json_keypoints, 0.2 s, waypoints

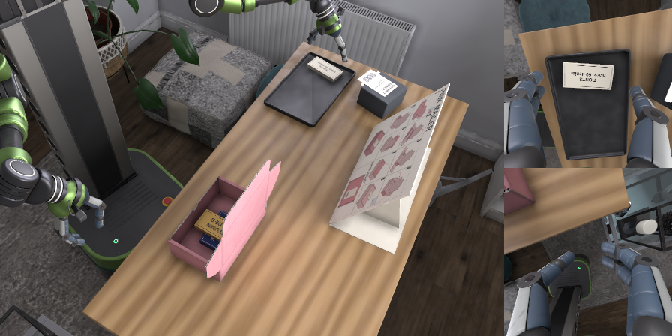R 471 -269 940, 24 0 -97, 0 -100 0, 39, tips 0 -28 145, 12 27 147, -12 28 147. L 423 729 906, 0 22 -97, 100 1 0, 126, tips 0 73 146, 12 -72 146, -12 -72 146. Base. Camera 1094 -387 1900, -40 45 -80, 72 70 3
{"right": {"points": [442.4, -268.8, 1056.3, 470.8, -239.2, 939.8, 470.7, -298.1, 939.7], "thumb": [0.0, -28.5, 145.2], "index": [11.5, 27.3, 146.7], "middle": [-11.5, 27.7, 146.8]}, "left": {"points": [422.4, 701.8, 1023.1, 495.6, 729.0, 906.3, 349.5, 728.0, 905.9], "thumb": [0.0, 72.9, 145.7], "index": [11.5, -72.1, 146.4], "middle": [-11.5, -72.3, 146.3]}, "base": [0.0, 0.0, 0.000]}

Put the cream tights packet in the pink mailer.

{"right": {"points": [442.5, -268.6, 1056.5, 470.7, -238.8, 939.9, 470.7, -297.9, 939.8], "thumb": [0.0, -28.8, 145.2], "index": [11.5, 27.7, 146.8], "middle": [-11.5, 27.4, 146.8]}, "left": {"points": [425.1, 702.3, 991.2, 497.7, 730.7, 874.3, 351.6, 727.1, 874.1], "thumb": [0.0, 73.1, 145.3], "index": [11.5, -73.1, 146.4], "middle": [-11.5, -73.3, 146.3]}}
